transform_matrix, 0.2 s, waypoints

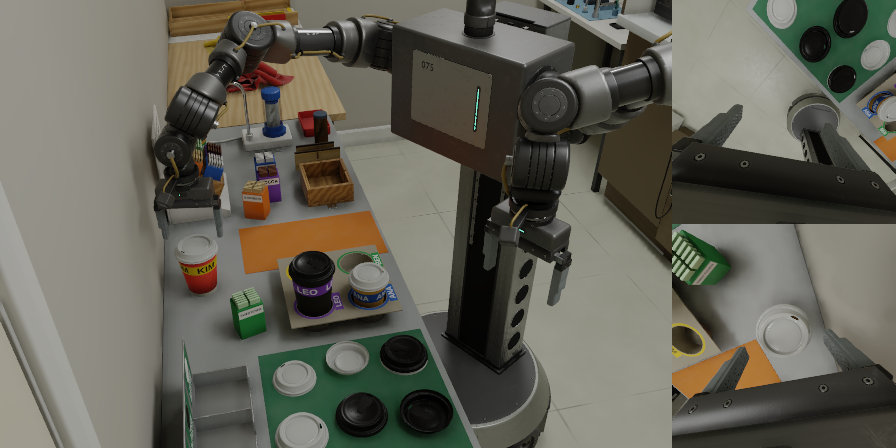R 668 -231 158, 0 0 -100, 77 -64 0, 104. L 434 415 283, 0 0 -100, 0 -100 0, 110. Base. Camera 1168 842 955, -53 -63 -57, -75 66 -3
right matrix: 0.644 0.765 0.004 0.668 0.765 -0.644 0.001 -0.231 0.003 0.003 -1.000 0.158; gripper: 0.104
left matrix: 1.000 0.001 0.001 0.434 0.001 -1.000 0.000 0.415 0.001 0.000 -1.000 0.283; gripper: 0.110
base: 0.000 0.000 0.000

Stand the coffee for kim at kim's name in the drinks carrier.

right matrix: 0.644 0.765 0.004 0.668 0.765 -0.644 0.001 -0.231 0.003 0.002 -1.000 0.134
left matrix: 1.000 0.001 0.001 0.434 0.001 -1.000 0.001 0.416 0.001 -0.001 -1.000 0.282
